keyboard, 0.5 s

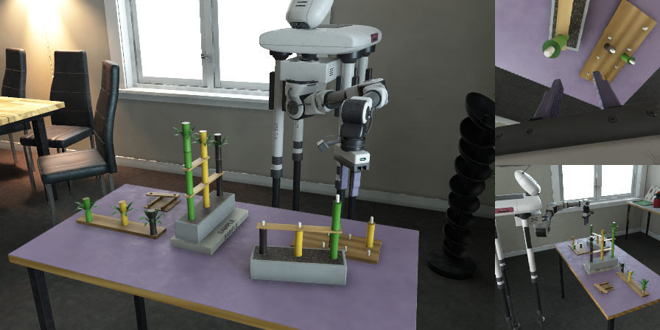R 285 494 1128, 0 100 0, -32 0 95, 46. Base. Camera 761, 0 35 94, 100 1 0

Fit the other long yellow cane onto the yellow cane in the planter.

> d69 f61 w67
